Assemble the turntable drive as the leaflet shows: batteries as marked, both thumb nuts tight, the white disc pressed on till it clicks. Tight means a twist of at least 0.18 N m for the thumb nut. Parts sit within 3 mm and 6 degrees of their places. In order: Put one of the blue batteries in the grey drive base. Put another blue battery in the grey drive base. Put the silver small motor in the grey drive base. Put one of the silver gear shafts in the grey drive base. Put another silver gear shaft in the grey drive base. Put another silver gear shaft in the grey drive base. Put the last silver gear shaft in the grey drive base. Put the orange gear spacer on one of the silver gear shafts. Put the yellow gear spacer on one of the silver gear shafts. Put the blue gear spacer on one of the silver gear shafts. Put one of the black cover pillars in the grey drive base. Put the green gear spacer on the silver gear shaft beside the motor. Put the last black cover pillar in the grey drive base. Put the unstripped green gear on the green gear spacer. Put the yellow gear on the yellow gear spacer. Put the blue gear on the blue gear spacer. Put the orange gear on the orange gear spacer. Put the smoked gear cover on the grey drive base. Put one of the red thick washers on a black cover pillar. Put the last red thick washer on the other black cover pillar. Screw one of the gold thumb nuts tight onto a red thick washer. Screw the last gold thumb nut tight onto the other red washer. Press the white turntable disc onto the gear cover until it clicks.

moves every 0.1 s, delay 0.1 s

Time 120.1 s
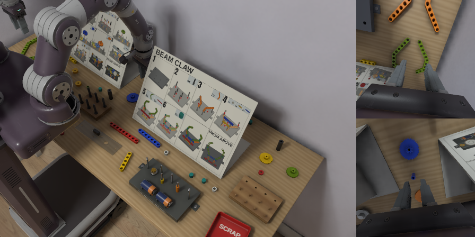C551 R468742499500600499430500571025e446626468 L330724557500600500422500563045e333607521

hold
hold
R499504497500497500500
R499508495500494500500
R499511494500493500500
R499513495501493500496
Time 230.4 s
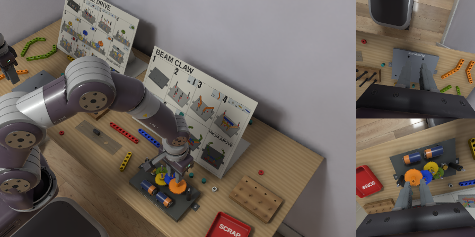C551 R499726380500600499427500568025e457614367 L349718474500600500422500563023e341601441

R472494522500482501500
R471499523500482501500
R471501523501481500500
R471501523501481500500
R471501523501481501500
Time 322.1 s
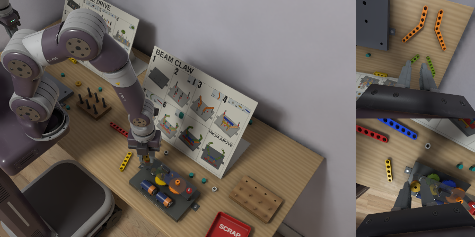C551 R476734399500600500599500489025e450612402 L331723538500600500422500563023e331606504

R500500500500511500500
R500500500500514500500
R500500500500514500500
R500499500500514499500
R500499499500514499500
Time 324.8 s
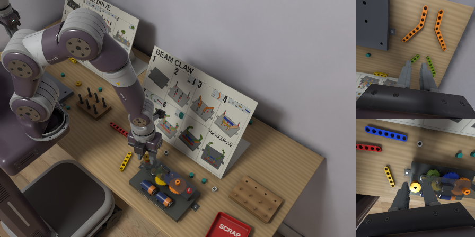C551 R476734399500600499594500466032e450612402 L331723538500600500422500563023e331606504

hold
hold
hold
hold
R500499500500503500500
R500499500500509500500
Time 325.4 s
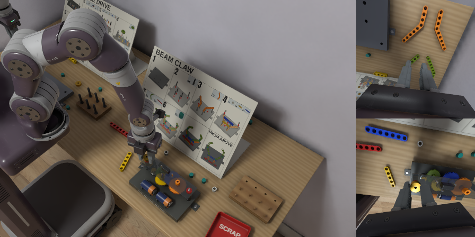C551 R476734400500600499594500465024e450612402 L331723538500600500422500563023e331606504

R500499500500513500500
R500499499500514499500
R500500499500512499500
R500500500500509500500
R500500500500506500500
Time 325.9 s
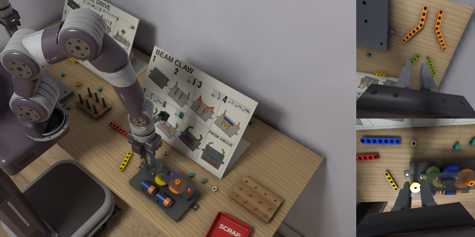C551 R476734400500600500585500447024e450612402 L331723538500600500422500563023e331606504

R500500500500505500500
R500499500500505500500
R500499499500504500500
R500499499500507500500
R500499499500511499500
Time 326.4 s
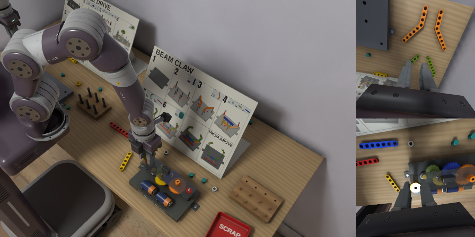C551 R476734400499600499580500440024e450612402 L331723538500600500422500563023e331606504

R500500500500513499500
R500500500500514500500
R500500499500511500500
hold
hold
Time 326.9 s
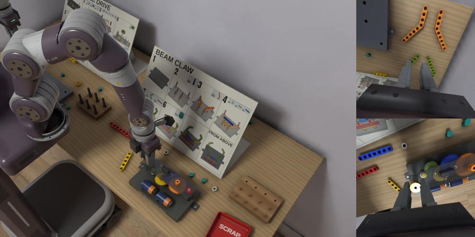C551 R476734400500600500566500425025e450612402 L331723538500600500422500563023e331606504

R500499499500501500515
R500499499500500500508
hold
R499500500
hold
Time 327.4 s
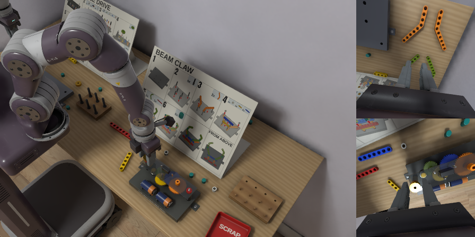C551 R476734399500600500566500425032e450612402 L331723538500600500422500563023e331606504

R499501500500498500500
R499502500500494500468
R500503499500493500500
hold
R500502499500503500500
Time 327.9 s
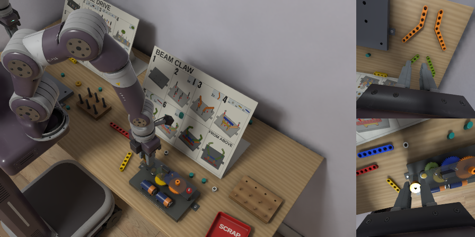C551 R476735400500600499571500430025e450613402 L331723538500600500422500563023e331605504

R500502499500510500500
R500502500500510500500
hold
hold
hold
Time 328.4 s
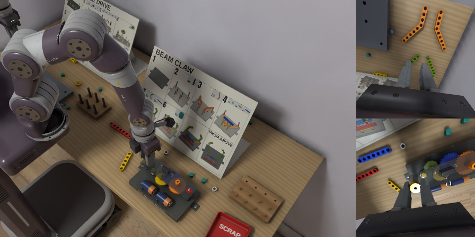C551 R476735400500600499564500423025e450613402 L331723538500600500422500563023e331606504

hold
R500501499
R500500499
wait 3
R500500499500500500515
R500500499500500500514
hold
R499499500
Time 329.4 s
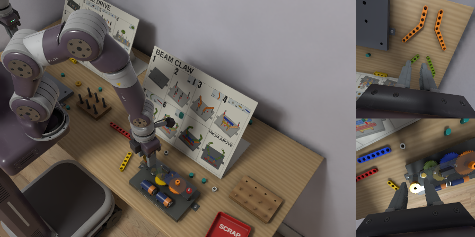C551 R476735399500600499564500423039e450613402 L331723538500600500422500563023e331606504

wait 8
R499499500
hold
hold
R500500500
R500500500500487500500
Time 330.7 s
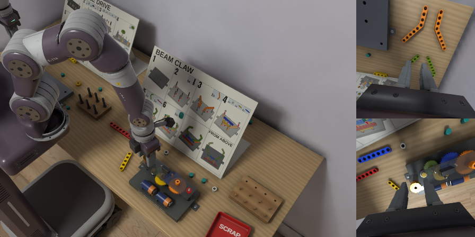C551 R475735400500600499564500423039e450613402 L331723538500600500422500563023e331606504

R500500500500466500500
R499499500500452500500
R499499499500448500500
R500499499500448500500
R500500500500461500500
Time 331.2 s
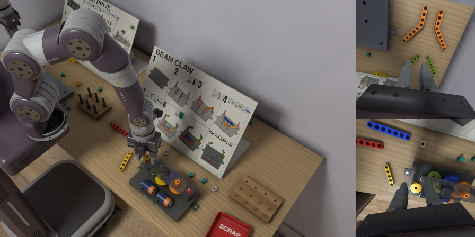C551 R475735400500600499598500482039e450613402 L331723538500600500422500563023e331606504

R500500500500481500500
hold
R500499499
hold
hold
R500499500500500500461
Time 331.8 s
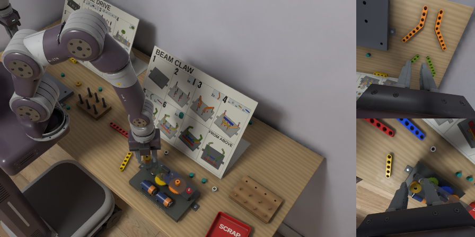C551 R476735400500600499600500508039e450613402 L331723538500600500422500563023e331606504

hold
hold
hold
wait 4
R500499500500502500500
R500499500500507500500
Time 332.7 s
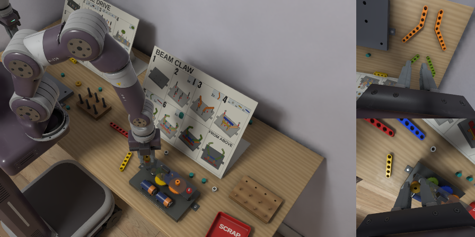C551 R476735400500600499600500508024e450613402 L331723538500600500422500563023e331606504

R500499500500512500500
R500499500500515500500
R500500500500515500500
R500500499500513500500
R500500499500509499500
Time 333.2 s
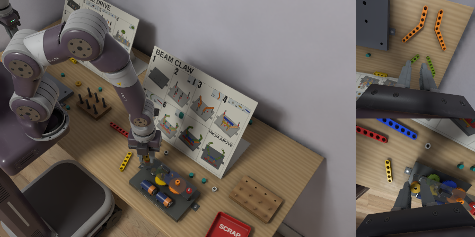C551 R476735400499600499599501487025e450613402 L331723538500600500422500563023e331606504

R499499499500507499500
R499499500500505500500
R499499500500506500500
R500500500500510500500
R500500500500513500500
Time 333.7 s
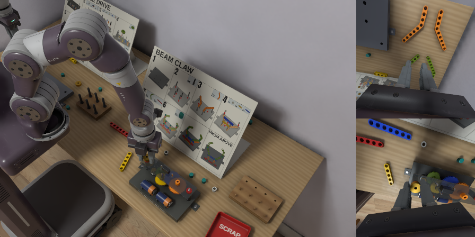C551 R476735400500600499597500474025e450613402 L331723538500600500422500563023e331606504

R500499500500515500500
R499499499500515500500
R499499499500515500500
R499499500500514500500
R500500500500511500500
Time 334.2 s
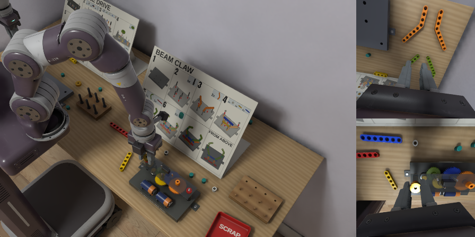C551 R476735400499600499587500450024e450613402 L331723538500600500422500563023e331606504

R500500500500507499500
R500499499500506499500
R499499499500506500500
R499499500500508500500
R500499500500511500500
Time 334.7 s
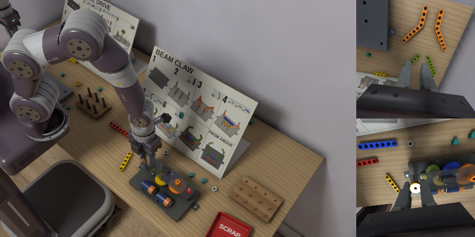C551 R476735400500600499579500439024e450613402 L331723538500600500422500563023e331606504

R500499500500514500500
R499499499500511500500
hold
R499499499500502500500
hold
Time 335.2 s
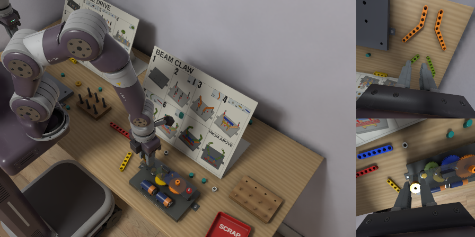C551 R476735400499600499569500427024e450613402 L331723538500600500422500563023e331606504

R499499500500501500515
R500499500500500500514
hold
R499500499
R499500499
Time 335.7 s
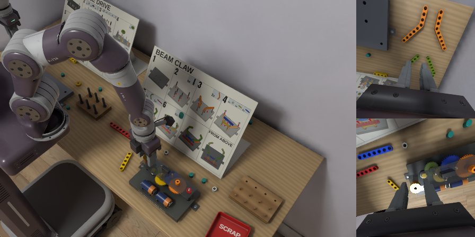C551 R476735400499600499568500427038e450613402 L331723538500600500422500563023e331606504

hold
hold
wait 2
R500499500500496500494
R500499500501491500500
R500499500501489499500
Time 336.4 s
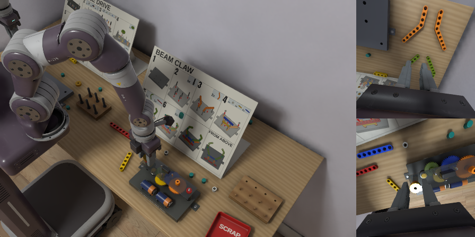C551 R476735400499600499571500430032e450613402 L331723538500600500422500563023e331606504

R499500500500490499500
R499500500500494500500
hold
R500499500500499500500
hold
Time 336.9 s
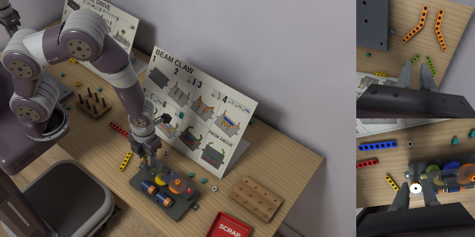C551 R476735400500600500579500439032e450613402 L331723538500600500422500563023e331606504

R500499500500500500468
hold
hold
hold
R499500499500502500500
R499500499500505500500
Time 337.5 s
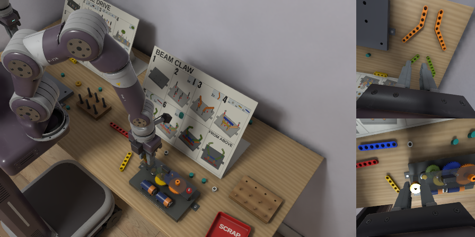C551 R476735400500600500579500439024e450613402 L331723538500600500422500563023e331606504

R499500500500506500500
hold
hold
R499499500500503500500
R499499500500505500500
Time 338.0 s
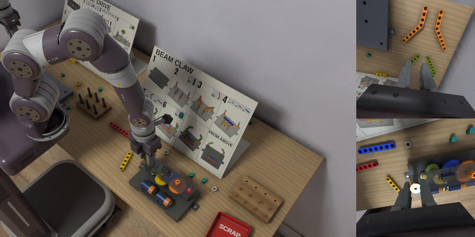C551 R476735400500600500576500434024e450613402 L331723538500600500422500563023e331606504

hold
hold
R499499500500503500500
R499499500500505500500
R499499500500504500500
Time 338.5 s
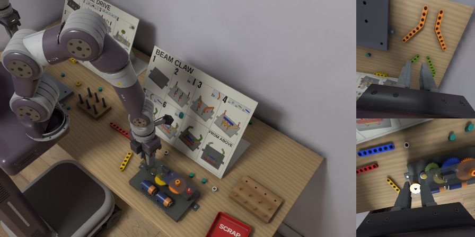C551 R476735400500600499572500431024e450613402 L331723538500600500422500563023e331606504

hold
hold
R499500500500501500515
R499500500500501500508
hold
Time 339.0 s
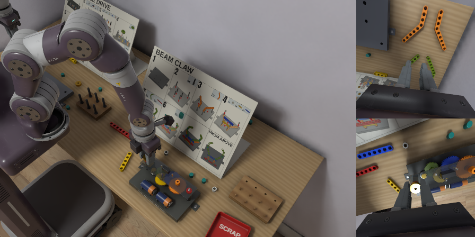C551 R476735400500600499570500428036e450613402 L331723538500600500422500563023e331606504

R500499499
hold
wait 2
R500499500501500500468
hold
hold
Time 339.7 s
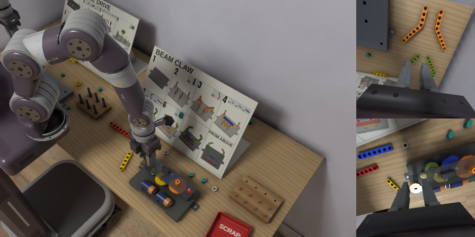C551 R476735400500600500569500428025e450613402 L331723538500600500422500563023e331606504

hold
R500499500500503500500
R500499500500508500500
R499499500500513499500
R499499499500515499500
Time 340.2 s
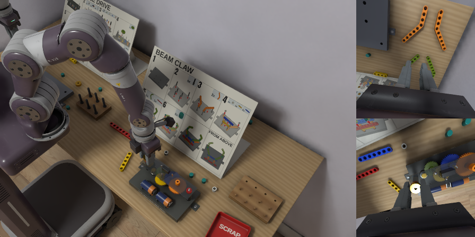C551 R476735400500600500564500423025e450613402 L331723538500600500422500563023e331606504

R499499500500496501500
R500499500500489501500
hold
hold
hold
R500499500500500500515
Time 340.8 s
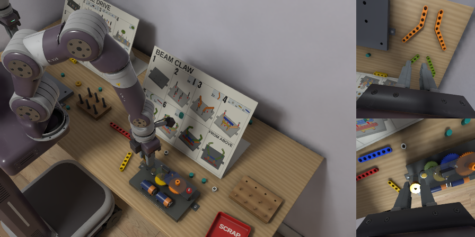C551 R476735400499600500565500424024e450613402 L331723538500600500422500563023e331606504

R500499500500500500509
hold
hold
R499495500
R498484500
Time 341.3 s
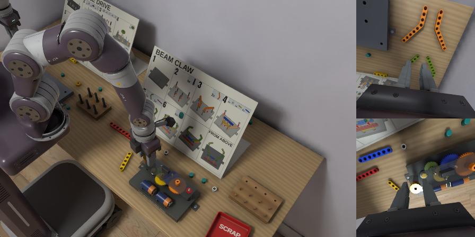C551 R476735400499600500565500424033e450613402 L331723538500600500422500563023e331606504

R497473503500497500507
R493466509500491500500
R488470514500486500500
R485483518500483501500
R485495519500481501500
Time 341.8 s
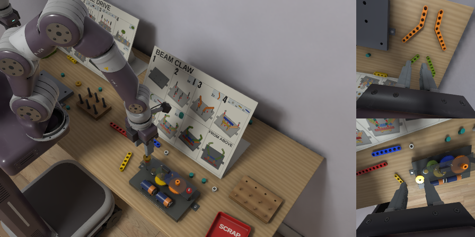C551 R473722403500600500573500432040e439604404 L331723538500600500422500563023e331606504

R485500520500480501500
R485501520501480501500
R484501521501480500500
R483501520501480500500
R484501520501480501500
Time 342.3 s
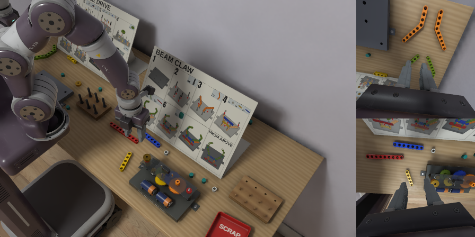C551 R465721413500600499592500461040e434602409 L331723538500600500422500563023e331606504

R484501520501481501500
R484501520501481500500
R484500520500480500500
R485500520500480500500
R484501520501481501500
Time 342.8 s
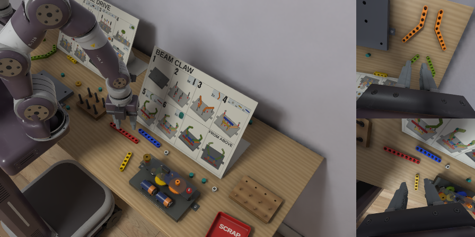C551 R457722424500600499600500496040e430601414 L331723538500600500422500563023e331606504

R484501521501481501500
R484501521501480501500e496499512
R484501520501480501500e498498513 Le500499501
R484501520501480501500e496498512
R484501520501481501500e494500510
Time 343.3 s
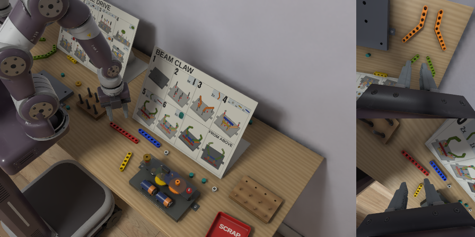C551 R449722435500600499595501530040e427600420 L331723538500600500422500563023e331605504

R484500520501481500500e493500510
R484500520501480500500
R484501520501480501500
R484501520501481501500
R485500520501481501500
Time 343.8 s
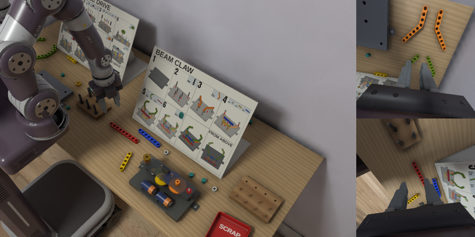C551 R441723445500600499579501562040e424601426 L331723538500600500422500563023e331605504

R484500520500480501500
R484501520500480501500
R484501520501481501500
R485501520501481501500
R484500520501480500500
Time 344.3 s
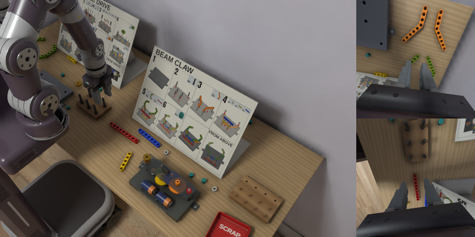C551 R433723456500600499553501585040e420602432 L331723538500600500422500563023e331605504

R484500519501480500500
R484501519501480501500
R484501520500480501500
R485500520501481501500
R485500520501481501500
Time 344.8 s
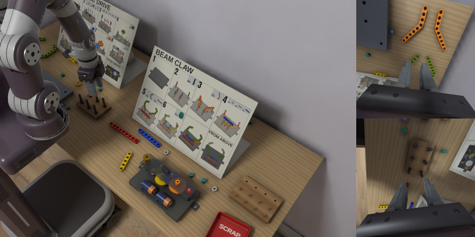C551 R425723466500600499520501598040e416603438 L331723538500600500422500563023e331605504

R484501519501481501500
R484501520500480501500
R485501519500480501500
R485500519501480500500
R484500519501481500500
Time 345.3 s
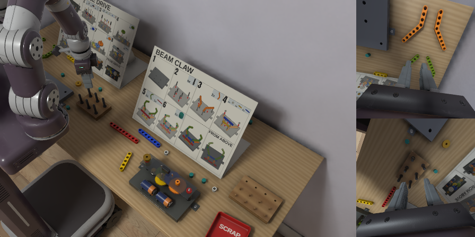C551 R417724477500600499485501599040e412605444 L331723538500600500422500563023e331605504

R484500519501481501500
R485501519501481501500
R486500519500481501500
R485500520500481500500
R485500519501481500500
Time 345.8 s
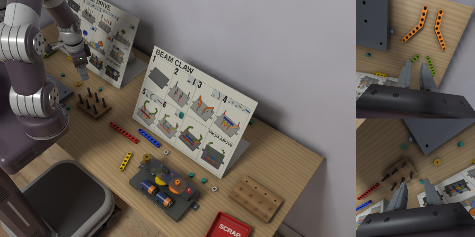C551 R409724487500600499451501587040e407608450 L331723538500600500422500563023e331605504

R485500518501481501500
R485500518500481501500
R485500519501481500500
R485502519501480500500
R485507519501481501500
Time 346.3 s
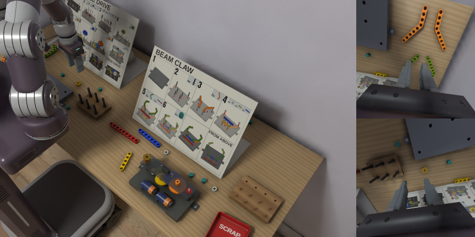C551 R401725498500600499424501565040e403612456 L331723538500600500422500563023e331605504

R487517516500483501500
R492534510500489500500
R496543504501495500500
R499539500
R501526499
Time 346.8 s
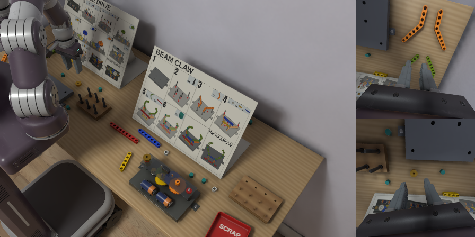C551 R396738505500600498410501544040e399623466 L331723538500600500422500563023e331605504

R501512498
hold
hold
hold
hold
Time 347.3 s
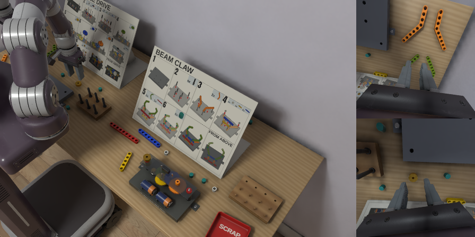C551 R396745505500600499411500545040e399628468 L331723538500600500422500563023e331605504

hold
R501499499
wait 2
R501506495
R501513492500500500496
R501516493
R500516495
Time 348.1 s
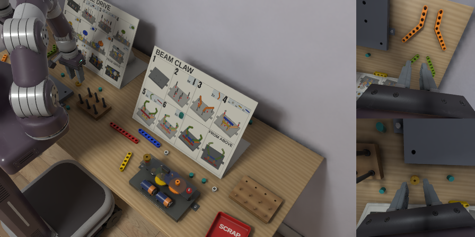C551 R396748503500600499411500545036e399630469 L331723538500600500422500563023e331605504

R500514497
R500511498
R500505499
R500501499
hold
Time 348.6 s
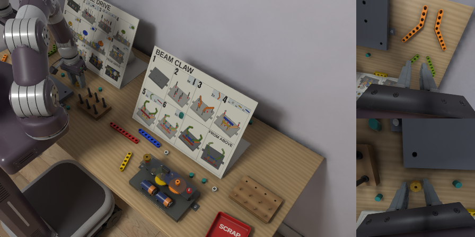C551 R396754503500600499411500545036e399635471 L331723538500600500422500563023e331605504

R500499499500500500464
hold
hold
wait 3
R500487499
R500473499
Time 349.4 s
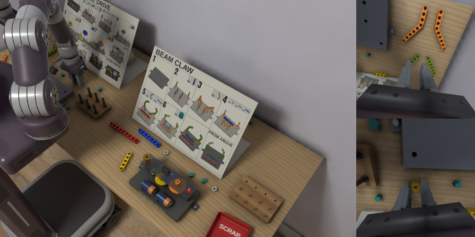C551 R396754503500600499411500545024e399635471 L331723538500600500422500563023e331605504

R500458499
R502450497
R508448491
R516452483
R527467473
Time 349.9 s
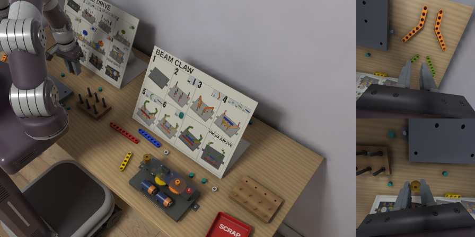C551 R397733502500600500411500545024e401619462 L331723538500600500422500563023e331605504

R536483465
R541494460
R542499459
R542501459
R543501458
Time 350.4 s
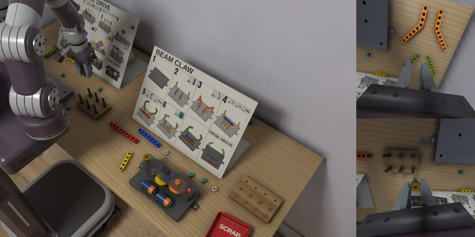C551 R415724485499600500410499545024e411608448 L331723538500600500422500563023e331605504

R543501458
R542501458
R542501457
R542501458
R542501458
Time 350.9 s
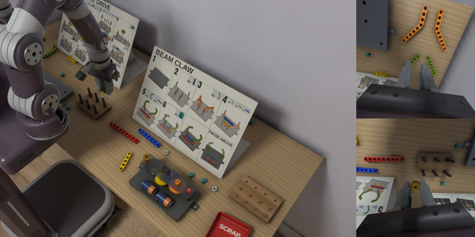C551 R437725464498600500411498545024e423605438 L331723538500600500422500563023e331605504

R542501458499499498500
R542501458
R543501458
R542501458499500499500
R543501458
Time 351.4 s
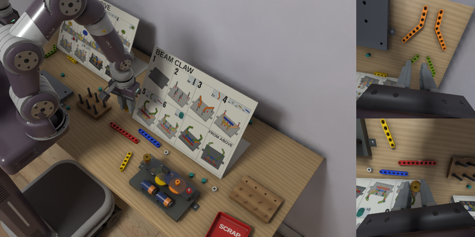C551 R459726443499600500410499544024e436605426 L331723538500600500422500563023e331605504

R542501458
R542501458
R542500458
R541500459
R541500459
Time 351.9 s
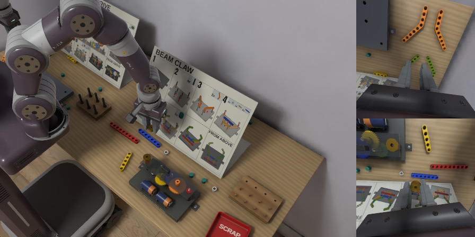C551 R481726422498600501410498544024e448609414 L331723538500600500422500563023e331605504

R538501461
R530501469
R521500478
R511499488
hold
